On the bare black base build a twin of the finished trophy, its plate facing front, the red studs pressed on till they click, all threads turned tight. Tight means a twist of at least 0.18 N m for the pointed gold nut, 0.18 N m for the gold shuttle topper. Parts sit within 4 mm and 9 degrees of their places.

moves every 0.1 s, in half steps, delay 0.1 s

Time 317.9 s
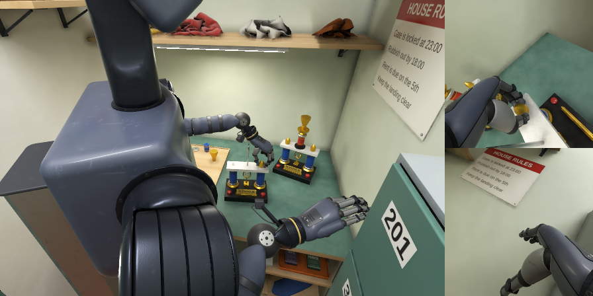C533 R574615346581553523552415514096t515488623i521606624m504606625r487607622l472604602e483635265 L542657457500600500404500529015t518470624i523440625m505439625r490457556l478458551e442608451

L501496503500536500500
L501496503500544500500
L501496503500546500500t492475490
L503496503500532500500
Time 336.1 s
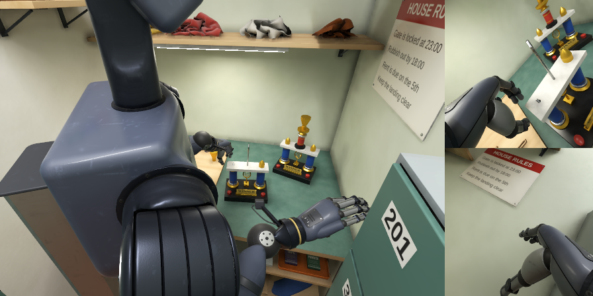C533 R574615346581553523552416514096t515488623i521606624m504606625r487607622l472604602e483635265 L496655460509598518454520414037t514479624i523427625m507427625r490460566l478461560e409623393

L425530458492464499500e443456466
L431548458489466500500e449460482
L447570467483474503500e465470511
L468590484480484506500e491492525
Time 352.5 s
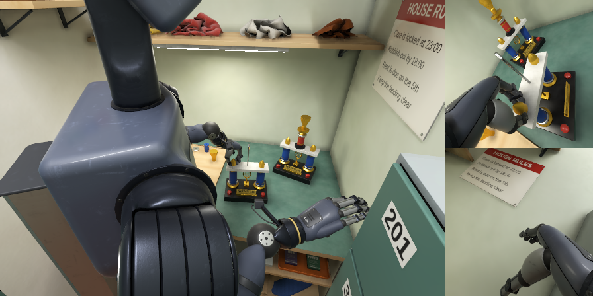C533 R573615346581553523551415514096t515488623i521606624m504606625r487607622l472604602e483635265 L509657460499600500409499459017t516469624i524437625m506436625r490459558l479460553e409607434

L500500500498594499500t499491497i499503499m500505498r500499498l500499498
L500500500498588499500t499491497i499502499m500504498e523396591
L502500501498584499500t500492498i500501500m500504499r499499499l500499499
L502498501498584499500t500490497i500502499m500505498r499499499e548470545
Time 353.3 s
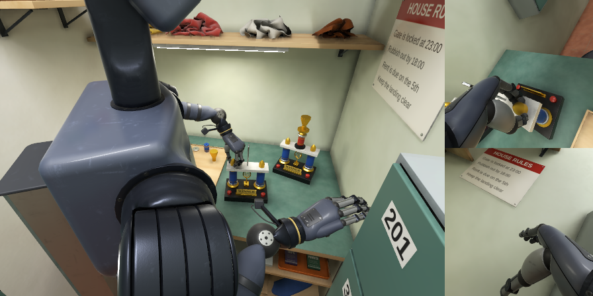C533 R573615346581553523551415514096t515488623i521606624m504606625r487607622l472604602e483635265 L509657460500600500441500581018t516470624i523437625m506436625r490457556l478458551e426585461

L503498499500532500500t499486496
Lt498488496i499504499m500505498
Lt497489497i500503499
Lt497491497m500504498
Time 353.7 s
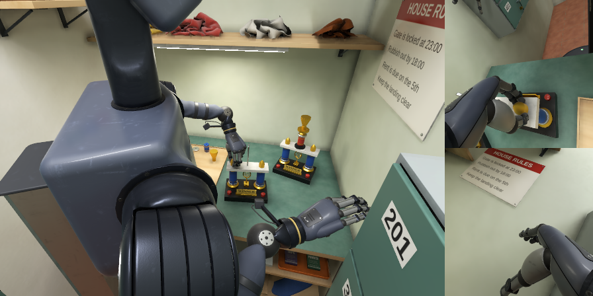C533 R573615346581553523551415514096t515488623i521606624m504606625r487607622l472604602e483635265 L509657460500600500453500588018t516470624i524437625m506437625r490457556l478458551e430587461

L501498498500496500500t499496499i500501500m500502499
L501498498500490500500t501500500i499500500m500500501
L501500498500462500500t501501500i499498500m500498500
L501500498500426500500t501501500i500497500m500498500e441508471
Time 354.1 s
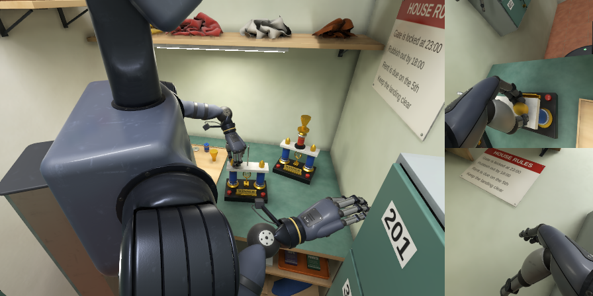C533 R574615346581554523552416514096t515488623i521606624m504606625r487607622l472604602e483635265 L510657460500600500441500581021t516472625i523436625m506436625r490457556l478458551e427585461

L498500499500406500500
L496500498500402500500i500499500e430514456
L499498497500404500500i500501500e439552431
L501500498500404500500t499500500i500501500m500499500r500501502l500501501e454590407
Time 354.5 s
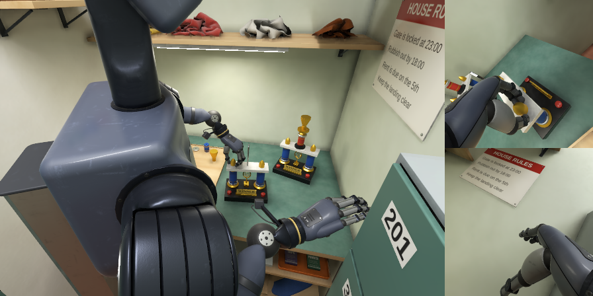C533 R573615346581553523551415514096t515488623i521606624m504606625r487607622l472604602e483635265 L509657460500600500403500524023t517472624i523434625m506434625r490457556l478458551e412591450

L502500501502404501500t499501500i500499500l500500503e474598401
L502500501502400501500i500499500
L502500501503392499500r500500503l500500502e527616381
L502500501502388501500r500500504l501502503
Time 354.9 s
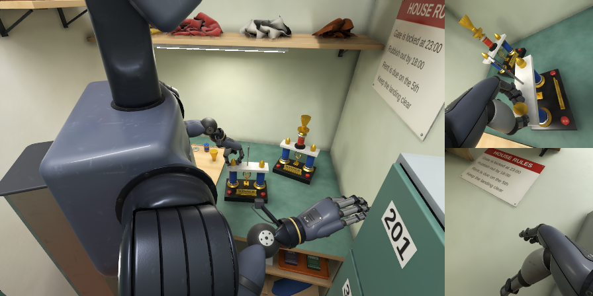C533 R573615346581553523551415514096t515488623i521606624m504606625r487607622l472604602e483635265 L509657460500600499413500451025t516473624i524434625m506433625r490458558l478458554e411613427

L503498499502388501500t499500500i500499500l501502503
L503500499502388501500r500503504l500501502
L503500499501388503500r500502504l500500502e620566422
L503500499499388502500e620544457
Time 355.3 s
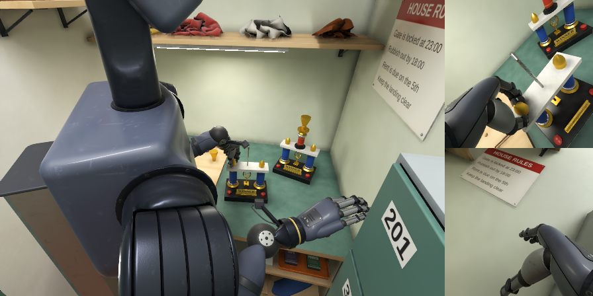C533 R574615346581553523552415514096t515488623i521606624m504606625r487607622l472604602e483635265 L509657460501600500477500403025t515473624i524433625m506433625r490460564l478460557e432632406

L503500499499390502500r500500502l501500502e613526487
L501500498501424503500
L503498499501468503500
Ll500501501
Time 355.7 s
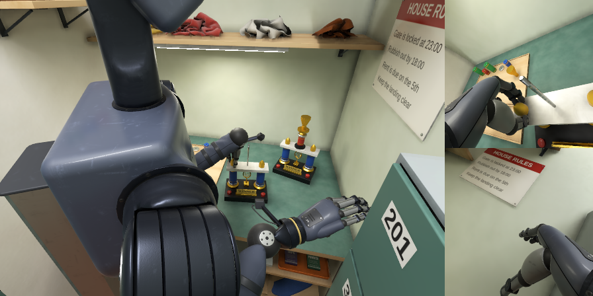C533 R574615346581554523552416514096t515488623i521606624m504606625r487607622l472604602e483635265 L510657460501600500531500405025t515473624i524433625m506433625r490460566l479460559e448636403

hold
Lt500497500i500501500m500502500
L501500498500506500500t500496500i500504500m500503500
L501500498500512500500m500503500
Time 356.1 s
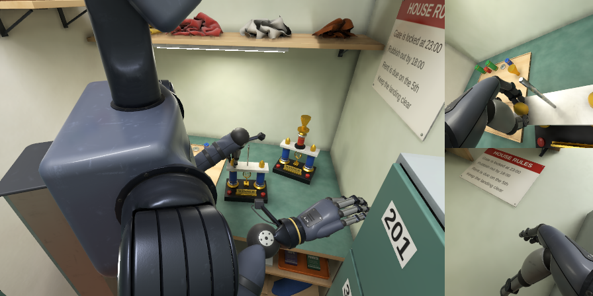C533 R574615346581553523552415514096t515488623i521606624m504606625r487607622l472604602e483635265 L510657460500600500530500405022t515472625i524434625m506435625r490460566l479461560e448636404

L500500500500528500500t500497499i500499500m500501499
L499500502500546500500t501489497i499502499m500505498r500499498l500499498e444488523
L497500501500570500500t502482494i499506498m499508497r500500497l501500497
L497500501500590500500t501482494l501499497
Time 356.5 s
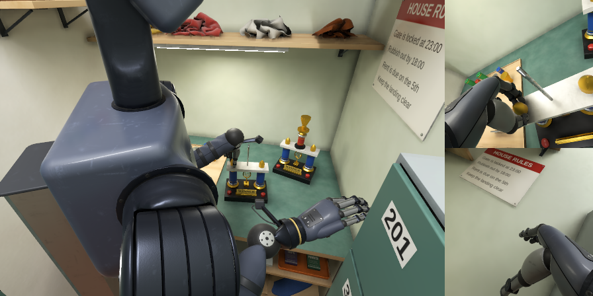C533 R574615346581553523552416514096t515488623i521606624m504606625r487607622l472604602e483635265 L510657460500600500496500400018t517469624i523436624m506436625r490460564l479461558e436633408

L499500502500600500500t500483494r500500497l501499497e387440566
L498500504501604498500t499484495m500507497r500500497
L498500504499604497500t498484495r500500497l500500498
L499500502498602499500r500500497l500500498
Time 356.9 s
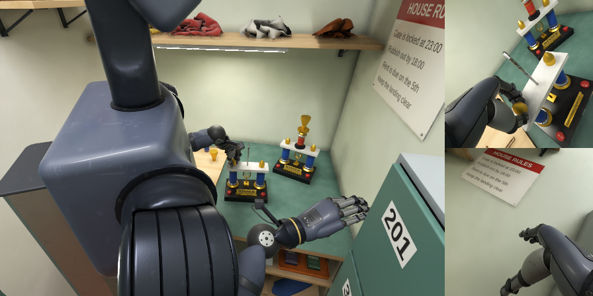C533 R573615346581553523551415514096t515488623i521606624m504606625r487607622l472604602e483635265 L509657459499600500428500430017t517469624i523436624m506436624r491460560l479460555e414617424

L501500503498600499500
L501498503499596497500t499486496r499499497l500499498
L501498503499590497500
L501500503498584499500e529398587
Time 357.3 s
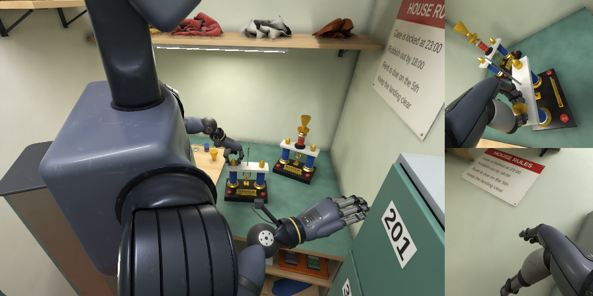C533 R573615346581553523551415514096t515488623i521606624m504606625r487607622l472604602e483635265 L509657459499600500400499495017t516469624i523437624m506436624r490459557l479459552e409591448

L501500503500582500500t498486496i500504499m500506498r500499499l500499499
L504498502501584498500i500503499
L504498502499588497500t498487496r500498499
L504498502498592499500
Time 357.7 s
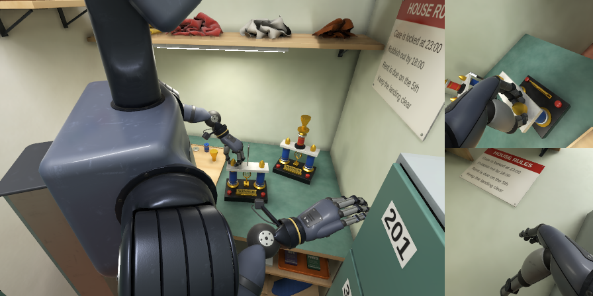C533 R573615346581553523551415514096t515488623i521606624m504606625r487607622l472604602e483635265 L509657460500600501416499554018t515469624i524437624m506436624r490458556l478458551e419582459

L504498502498596499500t499487496i499502499m500505498
L504498502498572499500t499488496
L504498500498534499500
Lt498487496i500503499m500506498
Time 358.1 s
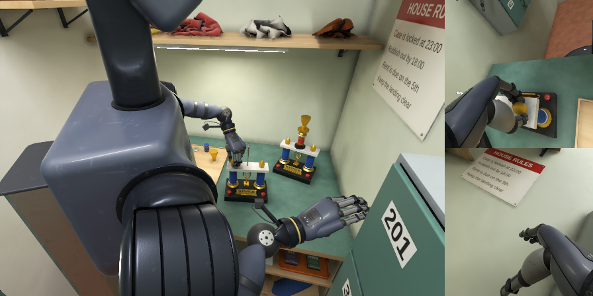C533 R574615346581554523552416514096t515488623i521606624m504606625r487607622l472604602e483635265 L509657460500600500452500588018t516469624i523436624m506436624r490457556l478458551e430585462

Lt498484495i499505499m500507498
L503498499500500500500t498483495
L505498498500496500500t499492498i500502500m500504499
L505498498500490500500t500501500i500499500m500500499
